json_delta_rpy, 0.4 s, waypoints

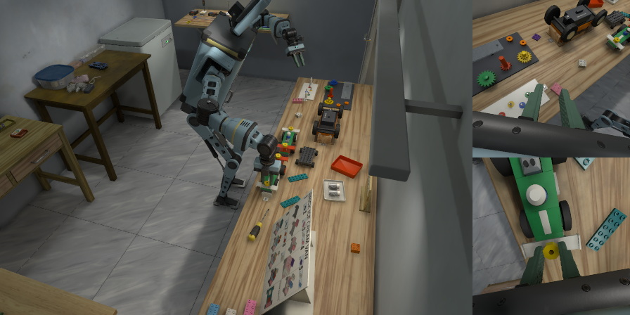R 396 -685 78, 1 0 -100, 99 -11 1, 24. L 450 244 219, 44 -54 -72, -79 -62 -1, 27. Base. Camera 554 -1750 1127, -21 74 -64, 97 23 -4

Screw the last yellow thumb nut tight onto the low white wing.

{"right": {"position": {"x": 0.3, "y": -0.1, "z": -1.2}, "rotation": {"roll": 0.1, "pitch": 0.2, "yaw": -50.1}, "grip": 0.14}, "left": {"position": {"x": 0.0, "y": 0.0, "z": -0.1}, "rotation": {"roll": -0.1, "pitch": 0.0, "yaw": -0.1}}}
